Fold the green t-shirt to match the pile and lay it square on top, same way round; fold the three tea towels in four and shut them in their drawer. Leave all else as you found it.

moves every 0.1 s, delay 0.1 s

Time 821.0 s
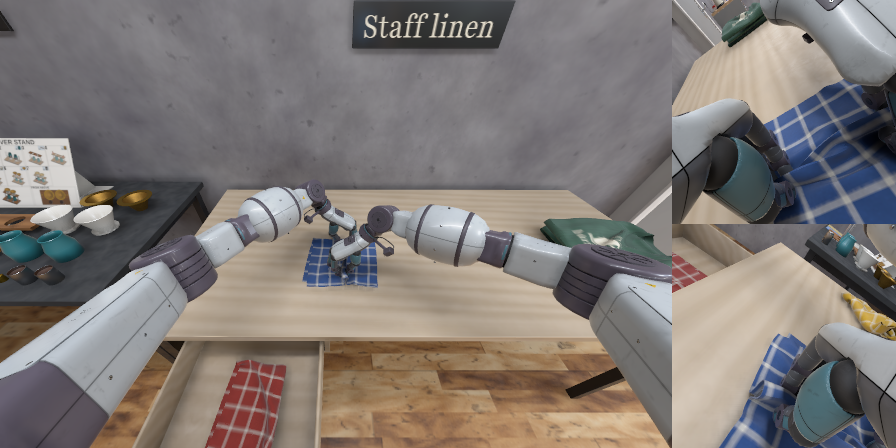C540 R506658375500600500400500500000t521551651i527571653m506571652e617582308 L507658411501600501400501500001t522451651i527429654m506430653e420590322 E500540

Li504525489m501509496
Ri503478491
hold
R500505500
hold
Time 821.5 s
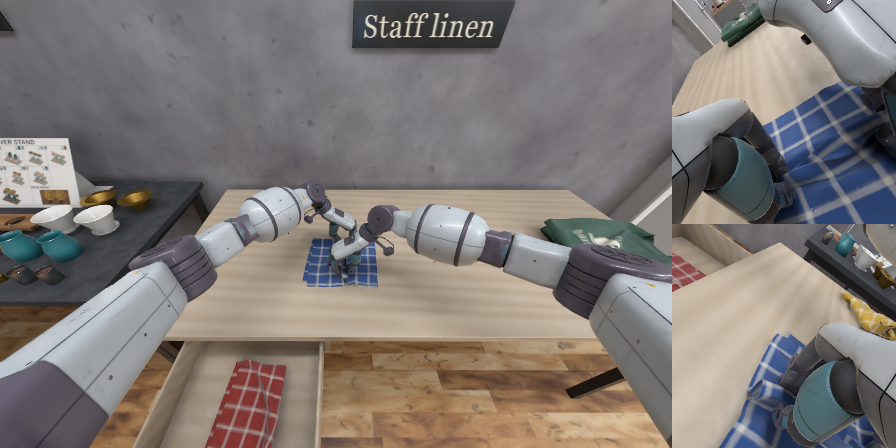C540 R506658375500600500400500500000t523551651i532570653m506571653e617582308 L507658411501600501400501500001t521451651i525429654m506430652e420590322 E500540

Rt503532485
hold
Rm500490496
hold
R500504499i497478490 L499505501
R501501499 L499502501
R501497500 L499497501
R501490501i497477490 L499491500499500501500
R500484501 L499485499m500510496
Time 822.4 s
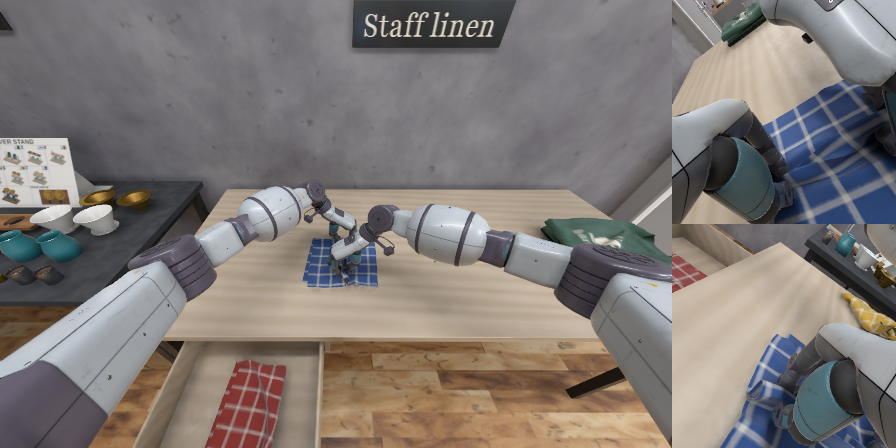C540 R506657375500600500400500500000t523551651i532570654m505570653e618581307 L506657410501600500400501500001t521451651i525429654m506430653e419589322 E500540

R500482500499500500500t504532484 L500482499500500501500
R500482499m501490496 L500482499t505468485
R500482499 L500482499
R500483499e503489502 L500483499
R500483499t504533484 L500483498i504526489
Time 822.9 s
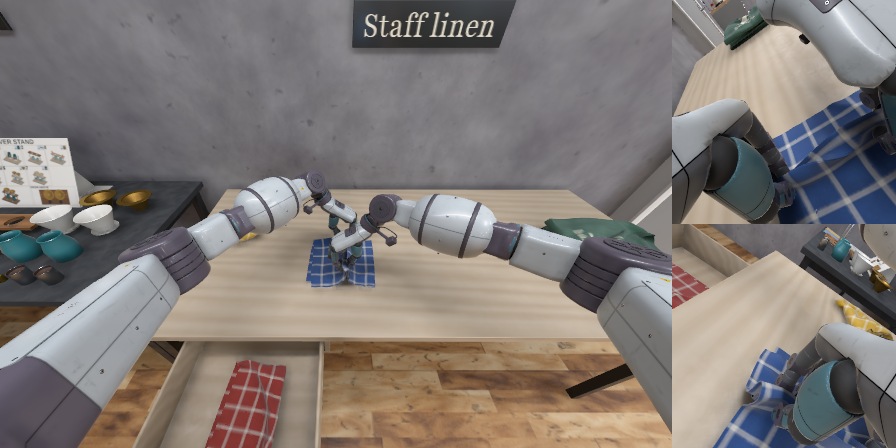C540 R507647375500600500400500500000t523551651i533570654m505570653e619577308 L506647410500600500400500500000t521451651i525429654m506431653e416585323 E500540

R500481499m501490495 L500482498
R500482498 L500481498
R500482498i496477490 L501481498m501510495
R500482498 L501483498
R500482498i499476489 L500483498
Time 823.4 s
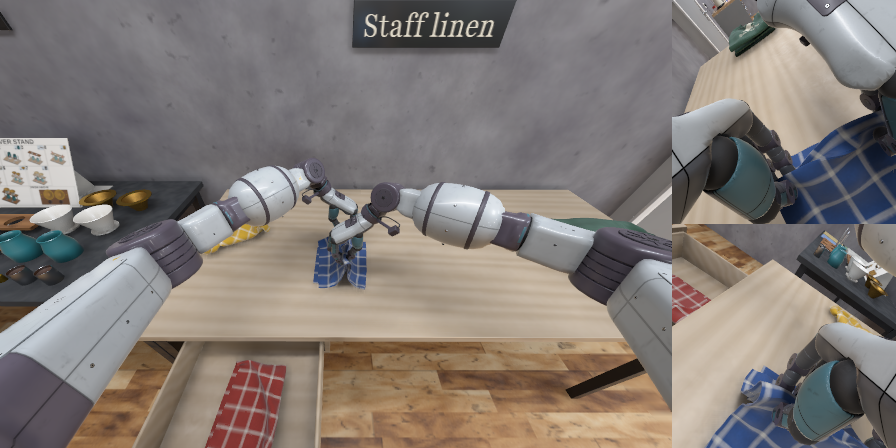C540 R507637374500600500400500500000t521551651i527571654m505570653e621572308 L506637409500600500400500500001t524451651i532429654m506431653e413581324 E500540

R500483497t506533484e503489501 L500482497
R500482496 L500482497
R499481496i500475489 L500483496
R499483495 L499483495499500500500
R500483496 L499482495
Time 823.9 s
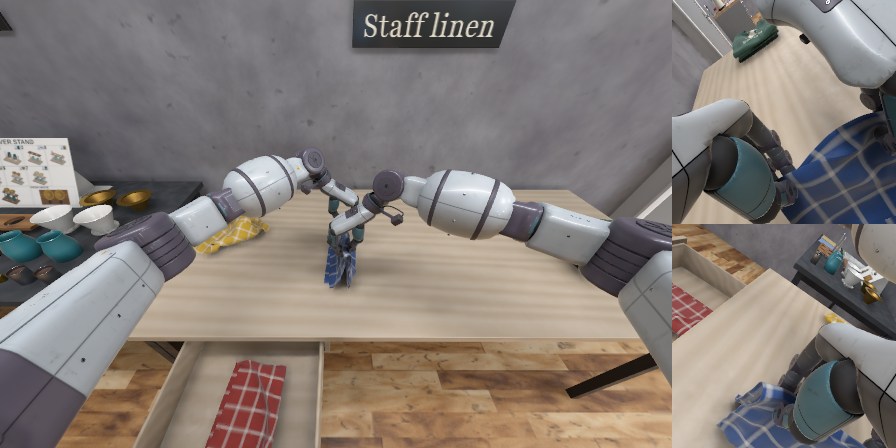C540 R506627372500600500400500500000t522552651i530571654m505570653e623568308 L506628407500600500400500500001t524451651i532429654m506431653e410577324 E500540

R500483496 L500482496
R499484496 L501484496
R500488496 L500488496
R500491497 L500491497
R500494498 L499495498
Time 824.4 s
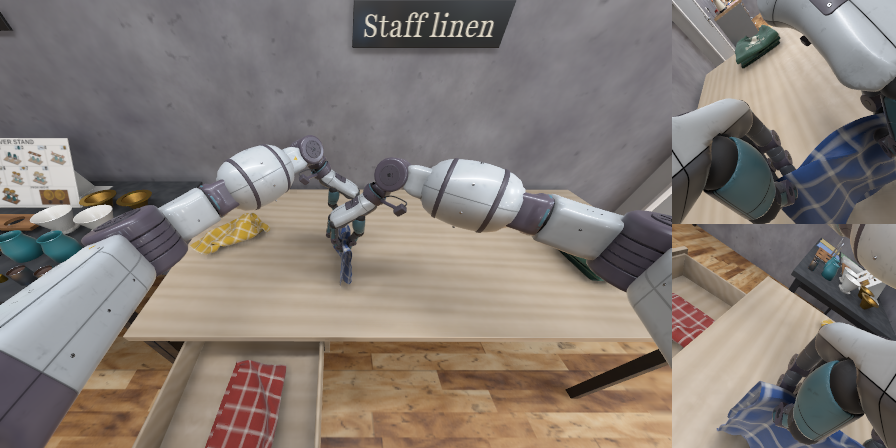C540 R506619370500600500400500500000t522552651i531571654m505570653e624565308 L506619405500600500400500500001t524451651i532429654m506431653e408574324 E500540

L500498499
hold
hold
hold
hold
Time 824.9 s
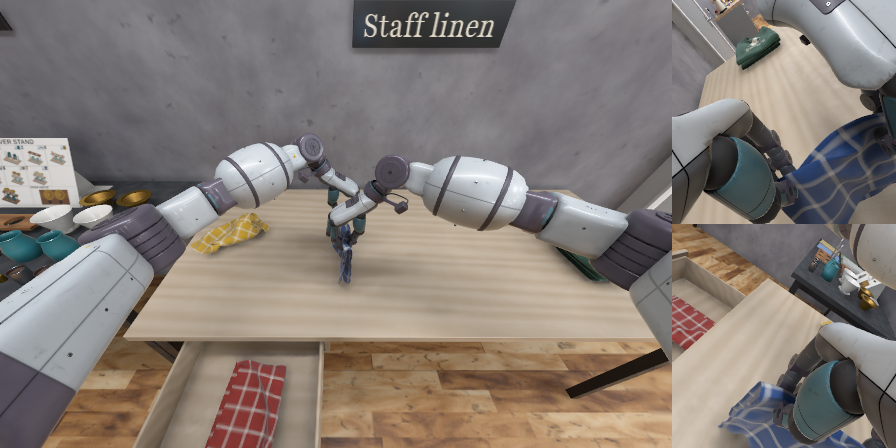C540 R506618369500600499400500500000t522552651i531571654m505570653e624564308 L506618404500600499400500500001t524451651i532429654m506431653e408573324 E500540

hold
L500500500
hold
hold
hold
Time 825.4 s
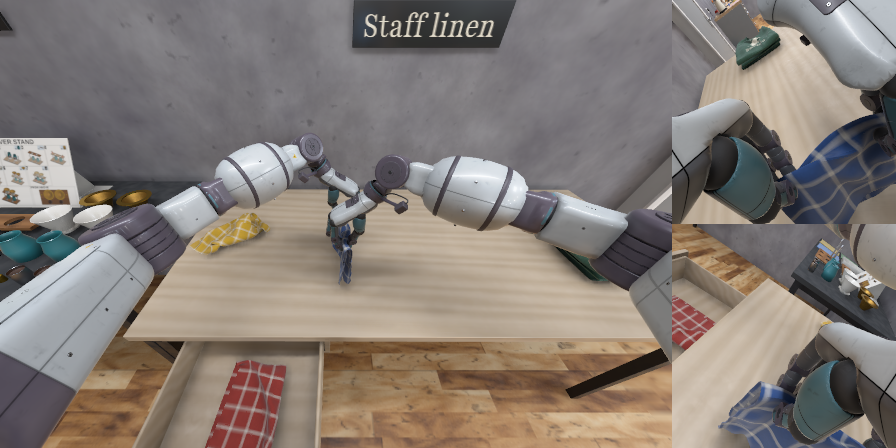C540 R506618369500600499400500500000t522552651i531571654m505570653e624565308 L506618404500600499400500500001t524451651i532429654m506431653e408573324 E500540

hold
hold
hold
hold
R500499492e504495498 L500499492
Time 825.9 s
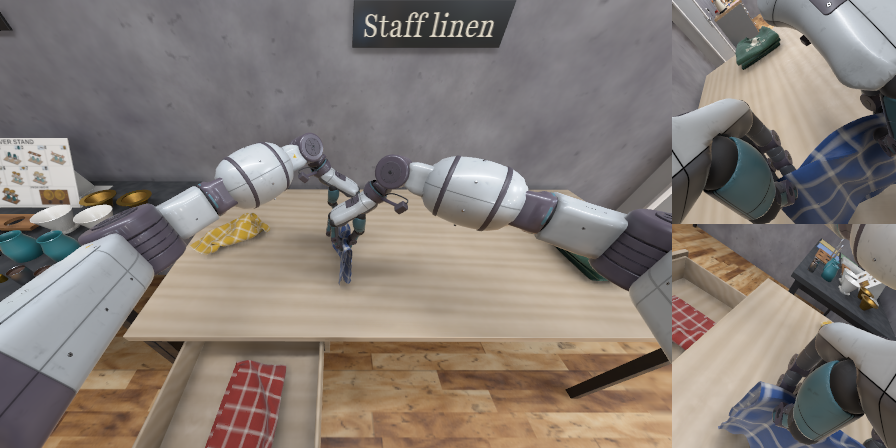C540 R506618369500600499400500500000t522552651i531571654m505570653e624565308 L506618404500600499400500500001t524451651i532429654m506431653e408573324 E500540

R500497482 L500497482
R499495473 L499495472
R498494466 L498494466
R497494462 L497494462500500500500
R495495460500500500500e512494491 L495495460
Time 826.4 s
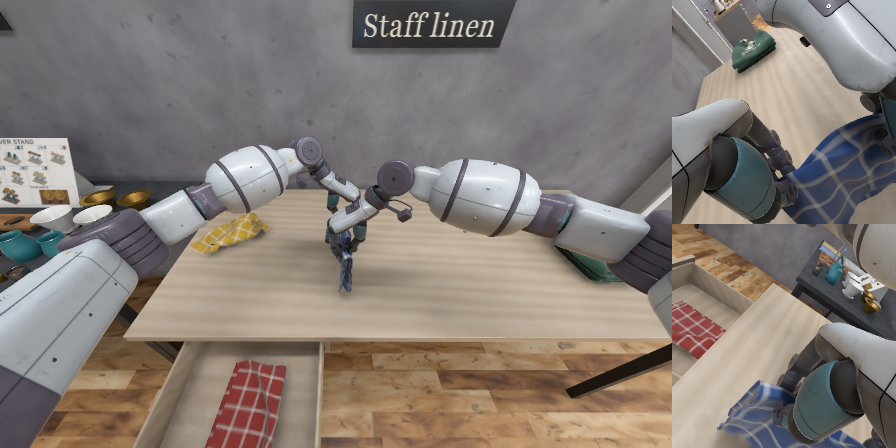C540 R506616357500600500400500500000t522552651i531571654m505570653e630563304 L506616392499600500400499499001t524451651i532429654m506431653e397575319 E500540

R494495460 L493495460
R492495461 L492495460
R490496462 L491496461
R489497463 L489497462
R488498464e500497500 L487498463
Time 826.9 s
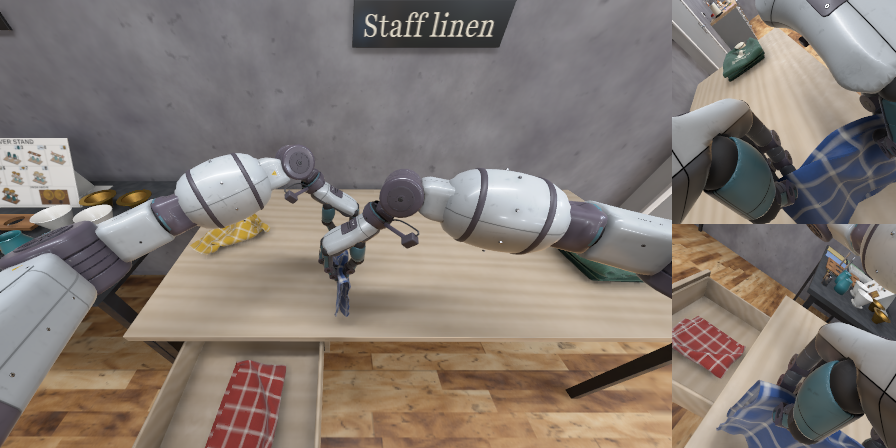C540 R501613336500600500400500500000t522552651i531571654m505570653e634561300 L502614370499600501400499499001t524451651i532429654m506431653e382575311 E500540

R486499464 L486498464
R484499464500500500500 L485499465
R483500465 L483500465
R480500466 L480500466
R478500466e484503513 L477500467
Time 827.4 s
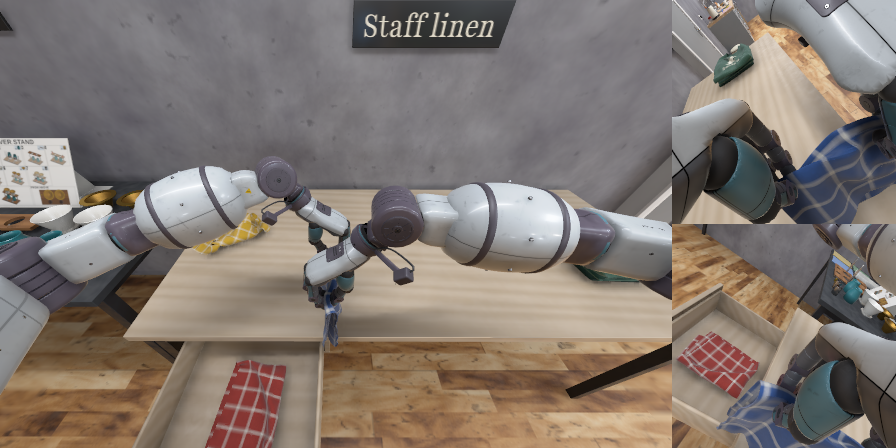C540 R493613317500600500400500500000t522552651i531571654m505570653e631562303 L493613351499600501400499499001t524451651i532429654m506431653e368575300 E500540

R475501467e480504516 L474501467
R473501468e475506518 L473501467
R471501469 L471501468
R470501470 L470502470
R468502471 L469502472e471489465
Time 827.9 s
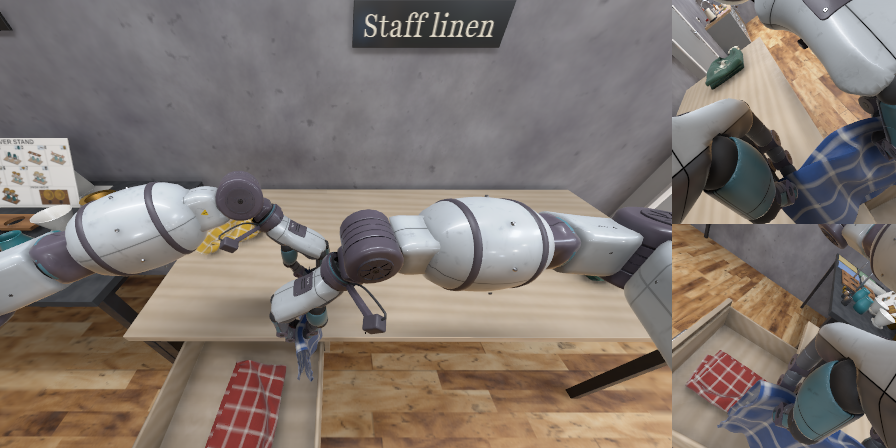C540 R479614299500600500400500500000t522552651i531571654m505570653e617566313 L479613333500600501400500499001t524451651i532429654m506431653e353573283 E500540

R468502472 L468502473e471486463
R468502474 L467502473
R468502475 L467502475
R468502476 L468503477
R469503479 L469503479
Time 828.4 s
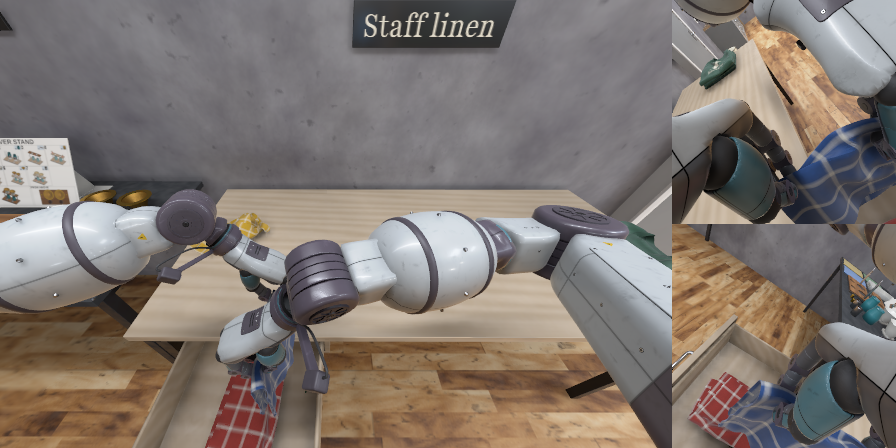C540 R462615285500600499400500500000t522552651i531571654m505570653e594573323 L462615319500600501400500500001t524451651i532429654m506431653e339565262 E500540

R469504481 L470504481
R469506483e458509509 L469506483
R468510485501500501500e459511507 L467509485500500501500
R466513486501500502500e460515503 L465512486
R464516488 L464516488499500501500
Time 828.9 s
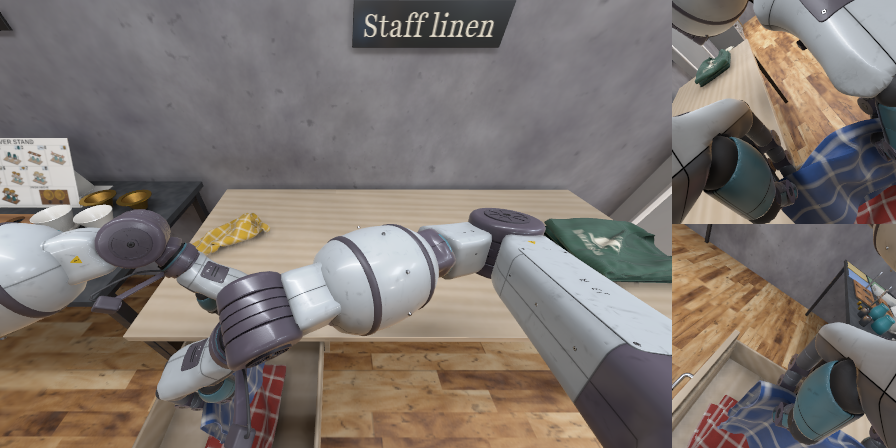C540 R444619275500600500400500500000t522552651i531571654m505570653e571579327 L444618309499600501400499500001t524451651i532429654m506431653e330555241 E500540

R463518490 L463519490
R463521491500500502500 L463522491500500501500
R464523492 L464522493500500502500
R466524494500500502500 L465523494
R468525496e473516493 L467524495t502467484
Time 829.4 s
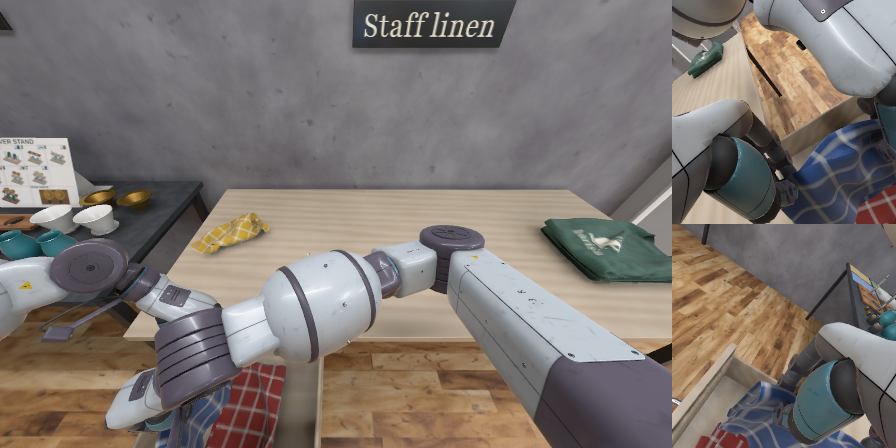C540 R425629270498600500400498500000t522552651i531571654m505570653e552590325 L425629305497600500400497500001t524451651i532430654m506431653e327547227 E500540

R471525497500500502500 L470525497500500502500
R473526498500500503500 L472526498500500503500
R475529499501500503500 L475528499500500503500
R477531500501500503500 L477530499500500503500
R480531500500500503500e492525485 L479529499
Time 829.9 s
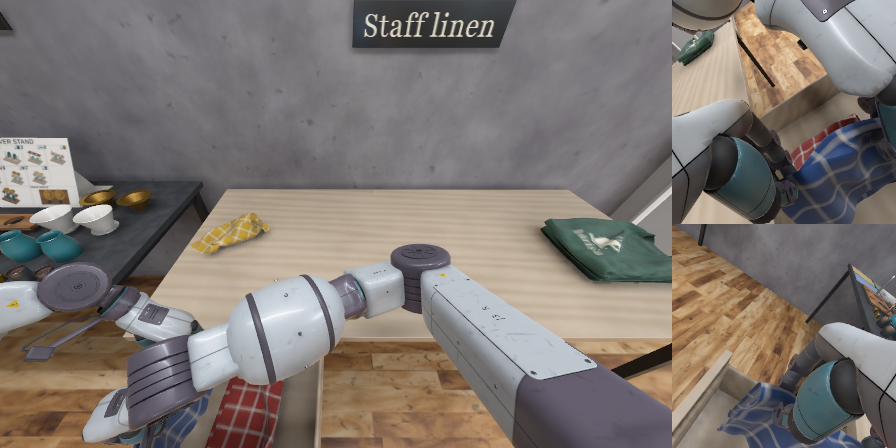C540 R409644268495600500400495500000t522552651i531571654m505570653e541599320 L409644303494600500400494500001t524451651i532430654m506431653e327545223 E500540

R483528501500500503500e498536477 L482527500500500502500
R488521501500500503500e501540474 L487521501500500502500
R493515501e503535476 L492515501
R497508501e502520485 L496507501
R499503500 L499501500500500501500
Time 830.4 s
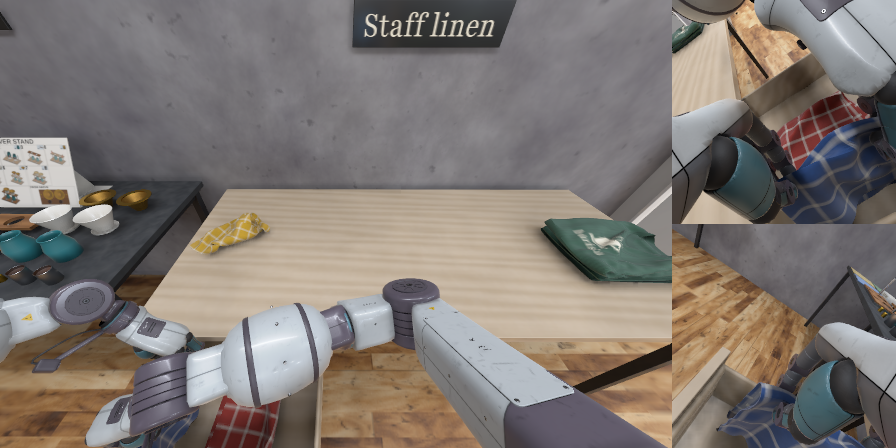C540 R402655269492600499400492500000t522552651i531571654m505570653e540615309 L402655303492600500400492499001t524451651i532430654m506431653e327547224 E500540

hold
hold
hold
E508507
E531527
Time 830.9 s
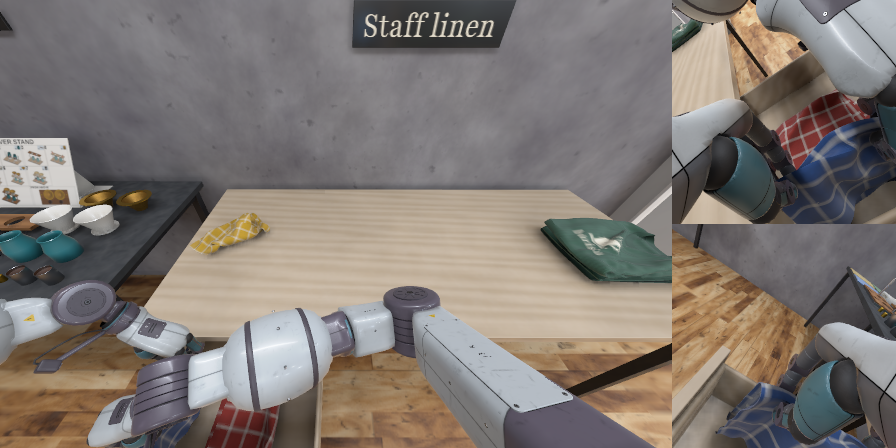C540 R402656269491600500400491500000t522552651i531571654m505570653e541615309 L401655304491600500400491500001t524451651i532430654m506431653e327547224 E500540

E560553
E580571
E580570
E558551
hold
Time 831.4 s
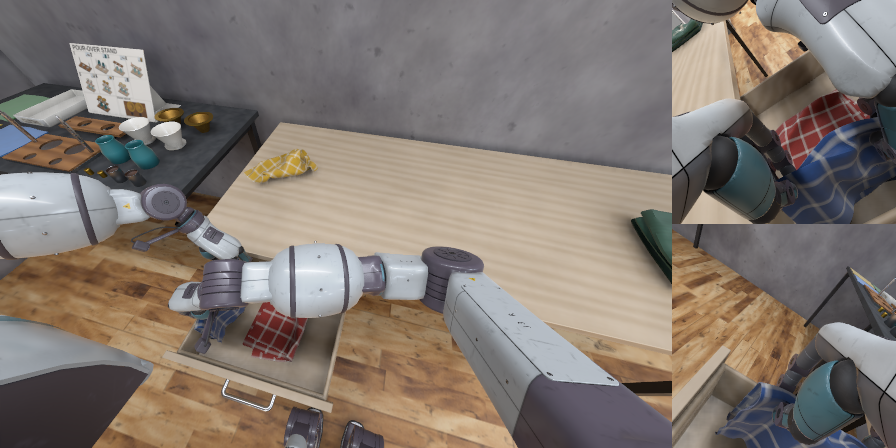C556 R420650302492600503405491531000t522552651i531571654m505570653e564610295 L430650335491600503405491531001t524451651i532430654m506431653e334542283 E519557

hold
hold
hold
hold
hold
R499503500 L500504501
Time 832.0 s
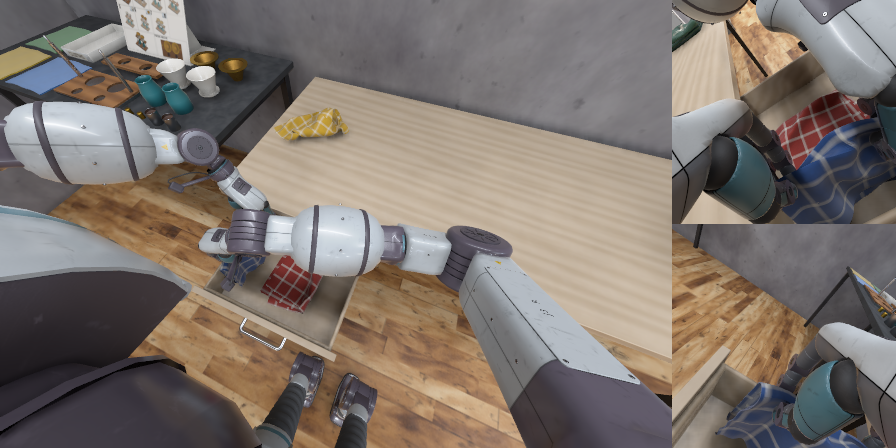C560 R425649308492600503408491538000t522552651i531571654m505570653e568609291 L438649340492600503408491538001t524451651i532430654m506431653e339541296 E523560

R498506500501500501500 L499507502501501501500
R498510499 L499511503
R498512498501500502500 L500512502501500502500
R500513498501500503500 L502514501501500502500
R503513498 L504514500501500502500
